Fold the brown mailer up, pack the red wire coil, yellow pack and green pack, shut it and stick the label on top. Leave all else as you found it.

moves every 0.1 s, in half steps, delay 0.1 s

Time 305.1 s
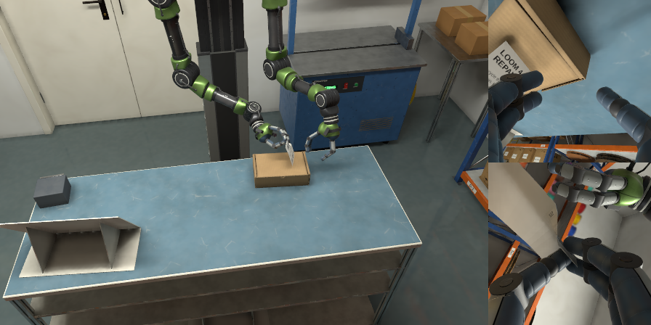C544 R539766561575483436534427559000t500494644i512503646m488503646e429725633 L571775550460589480577521440053t500535645i512466646m488465647e534725645

R492512486500470500500t500508496i500493497m500493496 L476510498
R487516493t500506497i500494497m500494497 L476510501
R484520498 L476510501
R483520500500498503500 L476508501
R483518502 L476506501
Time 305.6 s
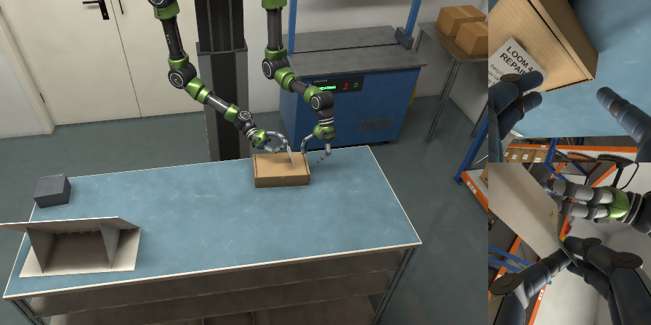C544 R537769558586483451522427565000t500495644i512503646m488503646e426726633 L566777549460589480577521440053t500535645i512466646m488465647e532726647

R482516501500500506500 L475506499
R482516501t500507497i500493497 L475506499
R482516501500502506500m500493497 L476508501
R483516500500500506500 L476510501
R482518501498500507500t500508497 L476510501
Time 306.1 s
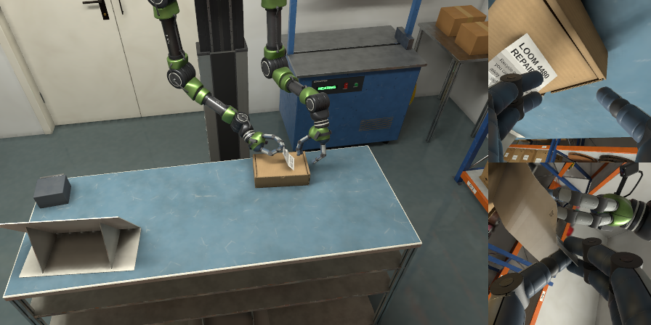C544 R534773558586485452524428565000t500495644i512503646m488503646e425726634 L562779549460589480577521440053t500535645i512466646m488465647e531726648

R483518500498500507500i500492497 L476508501
R483520502498500507500t500508496i500492496 L477508500
R484518501498500507500t500508496i500491496m500492496 L477508500
R484520501500500508500t500509496 L476508501
R486518500500500508500 L476508501
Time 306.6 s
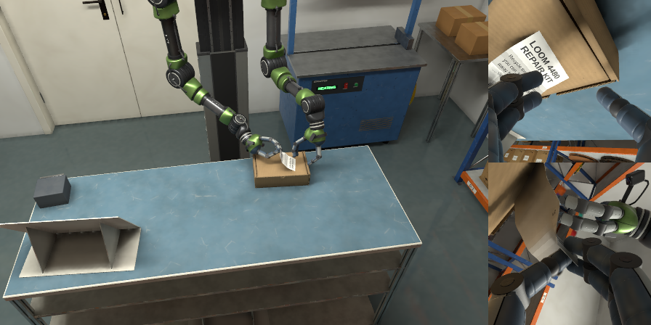C544 R531777558587489452527429565000t500495644i512503646m488503646e424726634 L557781549460589480577521440053t500535645i512466646m488465647e530726650

R487520501500500508500m500491496 L476508501
R487520501500500508500 L476510501
R490520501500500508500t500510495i500490495 L479510501
R493514501 L484506501
R496508501
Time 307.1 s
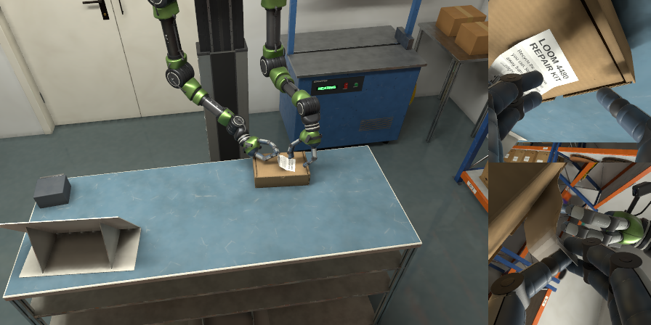C544 R529781558587494452532431565000t500495644i512503646m488502646e423726634 L553783549460589480577521440053t500535645i512466646m488465647e530726651

hold
hold
hold
R499498501500498500500 L499502501492500491500
R500498500500494500500 L497506500486498483500
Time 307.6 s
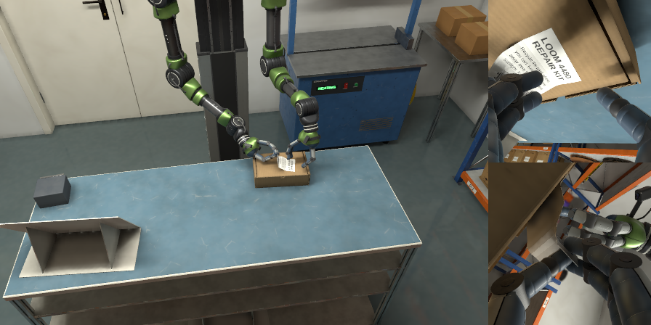C544 R528782558588496452532432565000t500495644i512503646m488502646e423726634 L552784548460589480577521440053t500535645i512466646m488465647e530726651

R501498501500490500500 L494510500481496477500
R503498500499490501500 L494512500479496476500
R503498500499490501500 L494512500479496476500
R501498499500490500500 L496512501481496477500
L497514500486498483500
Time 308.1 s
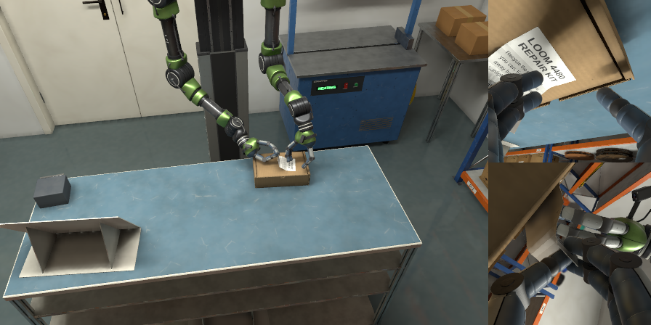C544 R529782558590496457529432567000t500495644i512503646m488502646e423726634 L551786548473591469580503440053t500535645i512466646m488465647e528725658

L496516501
R499498501 L499518501496500496500
L499520501
hold
Lm500501500
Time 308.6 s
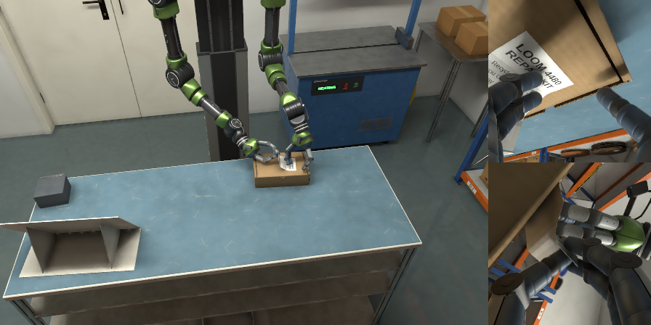C544 R529782558591496459527432568000t500495644i512503646m488502646e423726634 L551789547481591463581493441053t500535645i512466646m488465647e527725661

hold
hold
Rt500505498i500495498m500496498 L500510503i500499502
R499498501t500499500i500499500m500500501
Rt500498500i500502500m500502500
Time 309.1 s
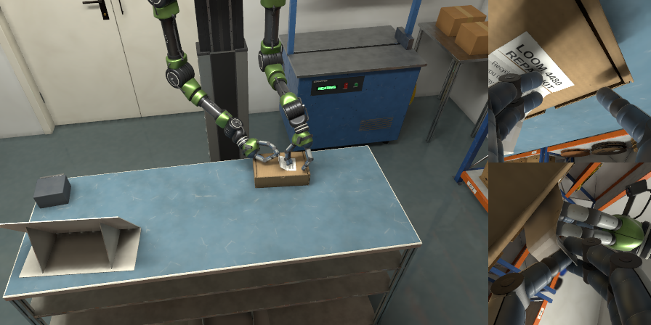C544 R529782558591496459527432568000t500495644i512503646m488502646e423726634 L551789547480591463581494441052t500535645i512466645m488466647e527725661

Rt500497500i500503500m500503500
Rt500496500i500504500m500505500 Li500499502
Rt500491500i500510500m500511501 Li500499503
Rt500487501i500511500m500513501 Li500498503
Rt500485501m500514502
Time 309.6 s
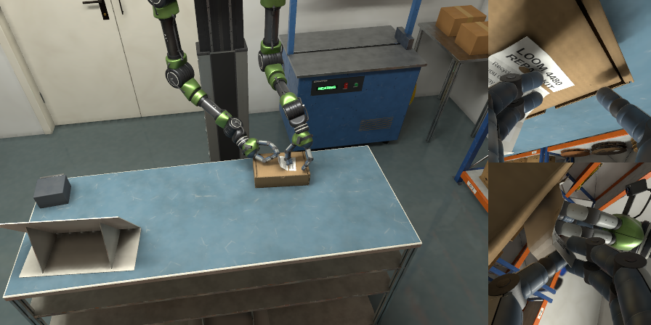C544 R529782558591496459527432568000t500492644i512507647m488502645e423726634 L551789548480591463581494441052t500535645i512467646m488466647e527725661

Rt500487502i500505500m500513503
Rt500492501m500505501
Li500497502
R500498500
Rt500501500
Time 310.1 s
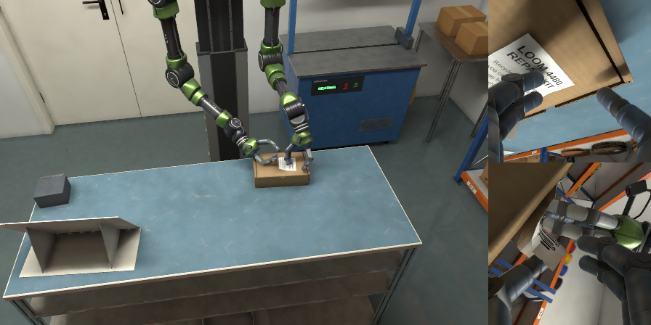C544 R529782558591496459527432568023t500476646i512516647m488516647e423726634 L551789548480591463581494441052t500535645i512467647m488466647e527725661

R500496500t500502500 Li500496502
Rt500503500
R499498499t500504500
R497500500
R496500498t500503500
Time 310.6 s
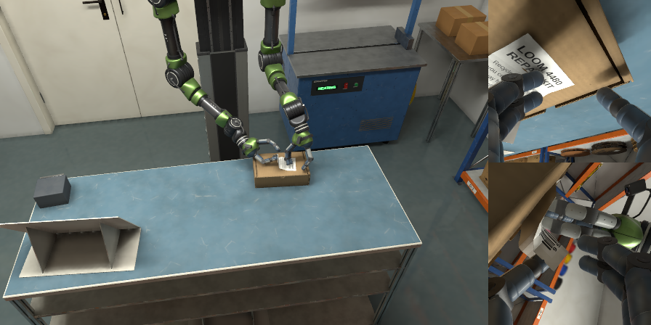C544 R529781558591496459527432568021t500478646i512516647m488516647e423726634 L551789548480591463581494441052t500535645i512467647m488466647e527725661

R494500500t500503500 Li500495501
hold
R494500500
R493498498
hold
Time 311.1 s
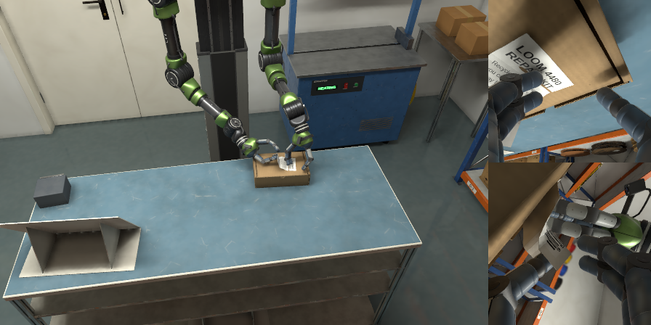C544 R528781558591496460527432568018t500481646i512516647m488516647e422726634 L551789547480591463581494441052t500535645i512466646m488466647e527725661

R492498500
R492500500 Li500496502
R492500500
R494500500t500502500
R496500498t500501500
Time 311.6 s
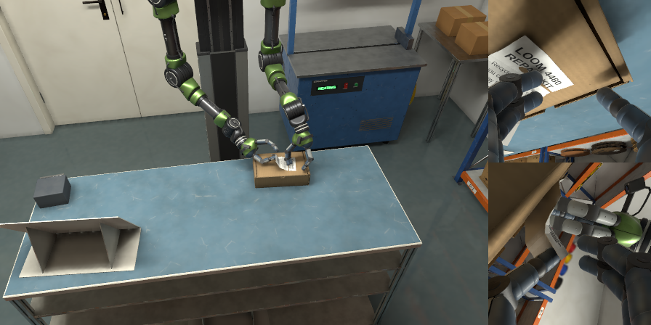C544 R527781558591496459527432568017t500482646i512516647m488516647e422726635 L551789547480591463581494441052t500535645i512466646m488466647e527725661

R496500498
R494500500
hold
R496500501
R496500501 Li500495502
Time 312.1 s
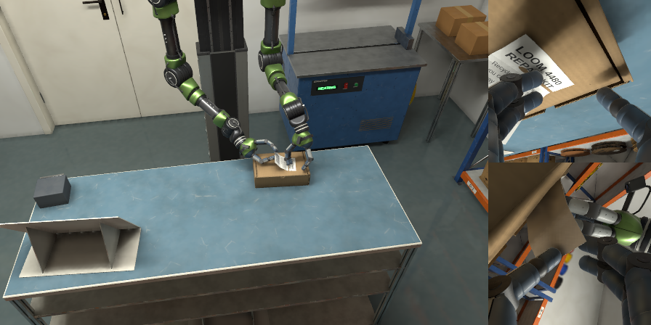C544 R526781558591496459527432568016t500483646i512516647m488516647e421726635 L551789547480591463581494441052t500535645i512466646m488466647e527725661

R494500500
hold
R494500500
hold
R494500500
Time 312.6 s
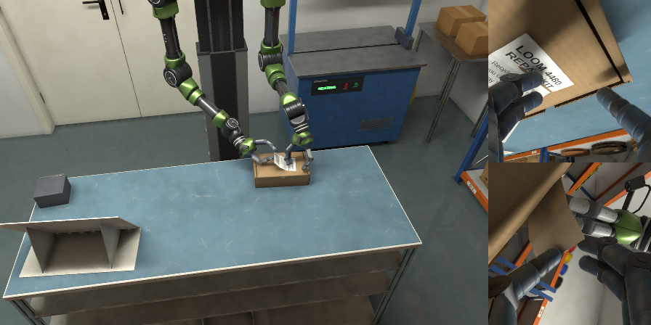C544 R525781558591496459527432568016t500483646i512516647m488516647e421726636 L551789547480591463581494441052t500535645i512466646m488466647e527725661

hold
hold
hold
hold
hold
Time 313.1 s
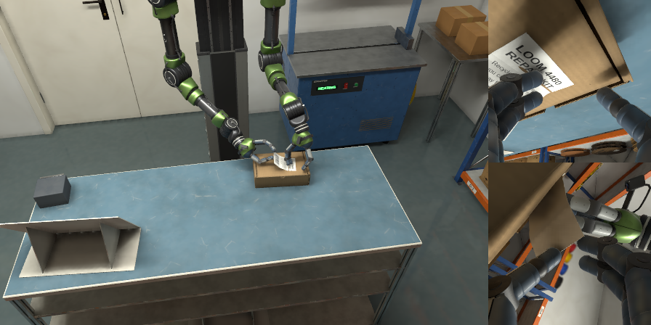C544 R524781558591496459527432568016t500483646i512516647m488516647e420726636 L551789547480591463581494441052t500535645i512466646m488466647e527725661

hold
Li500494502
R503500500
hold
hold
R500500500
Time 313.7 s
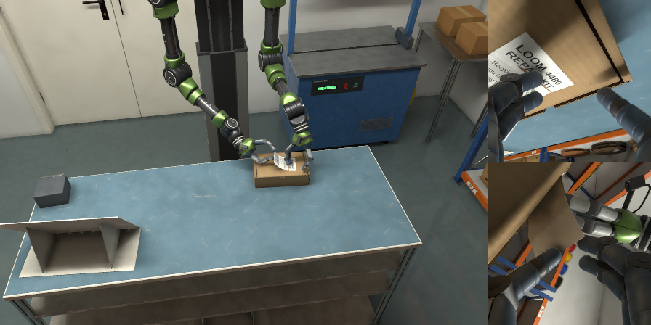C544 R525781557591496459527432568016t500483646i512516647m488516647e420726636 L551789547480591463581494441052t500535645i512466646m488466647e527725661

hold
hold
R497500500
R494500500
R493500501
R492500500
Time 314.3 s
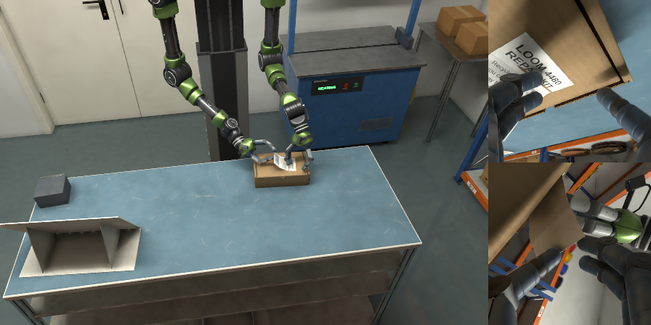C544 R524781557591496459527432568016t500483646i512516647m488516647e420726636 L551789547480591463581494441052t500535645i512466646m488466647e527725661

hold
R493498498
R493498498
R492498500
R492500500
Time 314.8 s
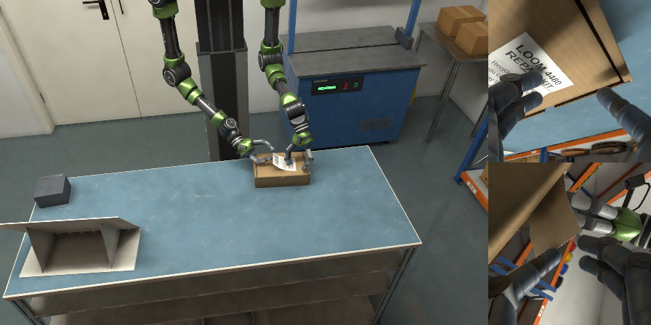C544 R523781557591496460527432568016t500483646i512516647m488516647e419726637 L551789547480591463581494441052t500535645i512466646m488466647e527725661

R492500500
R492500500
R489500500
R487500501
R487500501
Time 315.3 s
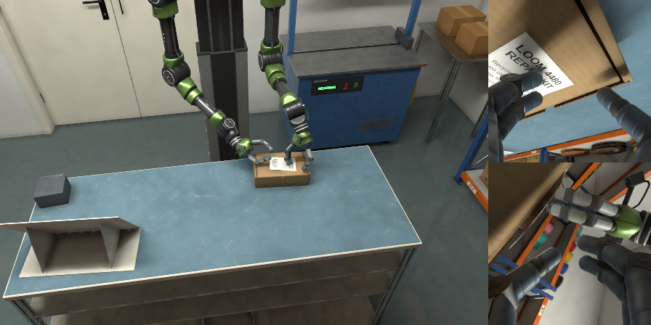C544 R521781557591496459527432568016t500483646i512516647m488516647e418726638 L551789547480591463581494441052t500535645i512466646m488466647e527725661

R487498501
R487498498
R487498498
R486500500
R486500500
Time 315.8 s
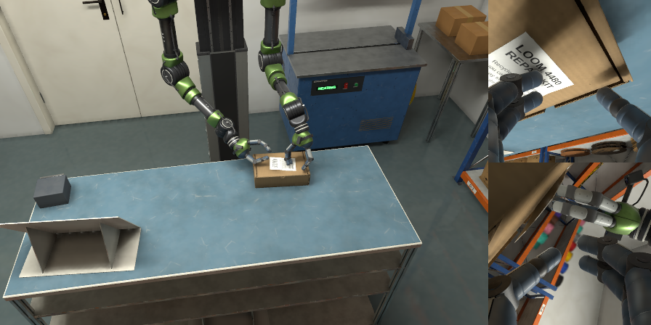C544 R519781557591496460527432568016t500483646i512516647m488516647e417726639 L551789547480591463581494441052t500535645i512466646m488466647e527725661

R486500500
hold
hold
hold
hold
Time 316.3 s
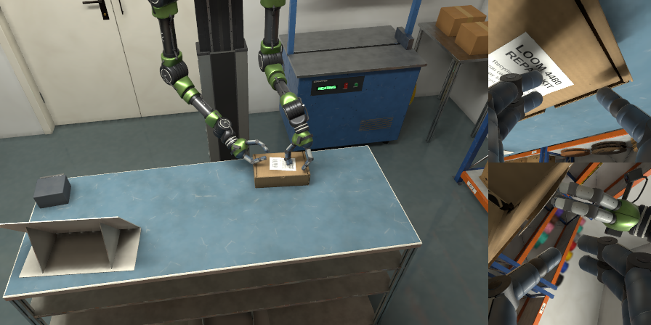C544 R516781557591496460527432568016t500483646i512516647m488516647e416726640 L551789547480591463581494441052t500535645i512466646m488466647e527725661

R484492501500506500500
R467484504500512500500 L500510503
R445474506500522500500 L500500506i500494502
R428466506500530503500 L498488507
R418462504500536503500 L486474508
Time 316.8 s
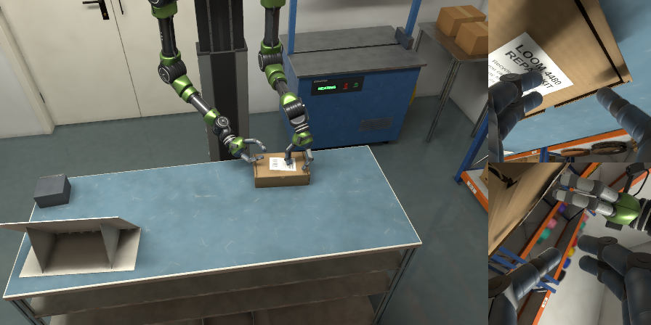C544 R512779557589496455531432566016t500483646i512516647m488516647e412725643 L551789547480591463581494441053t500535645i512466647m488466647e527725661

R412460501501538504500 L470464506i500495501
R411462500501538507500 L455474505i500502499
R410464498504536510500 L449494505i500505498
R411466497503536511500 L459512503
R410468495504534513500 L477518502i500503499
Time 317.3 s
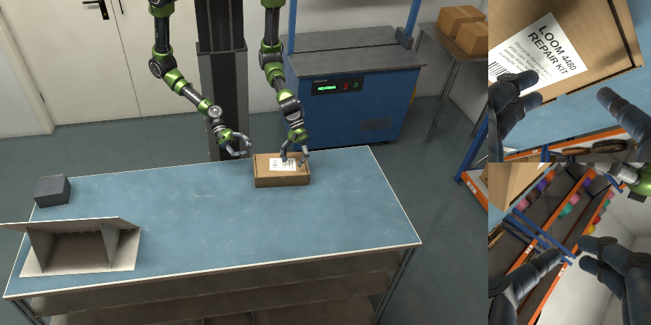C544 R494772557575500434549433556016t500483646i512516647m488516647e401722652 L546784548481591463581493441054t500535645i512463648m488466647e528725664

R411468494504534513500 L492520500
R415468495503532511500 L499520501
R439476497503524509500 L500520500
L500518503
L501514501
